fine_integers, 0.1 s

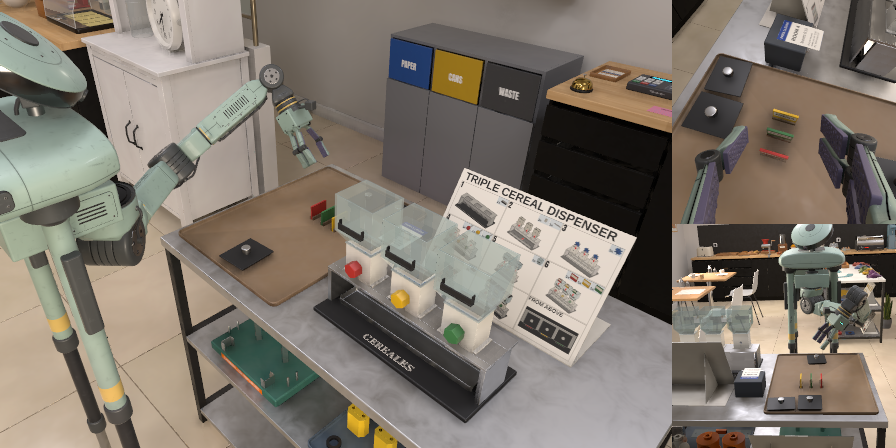R 838 39 206, 11 -61 -78, -96 -27 8, 74. Base. Camera -103 -1022 892, 58 61 -54, 72 -69 0
83818,3852,20586,20937,-15386,6559,7354,0,0,0

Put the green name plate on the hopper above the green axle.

84342,4736,15427,19503,-16460,6853,7356,1,4,0
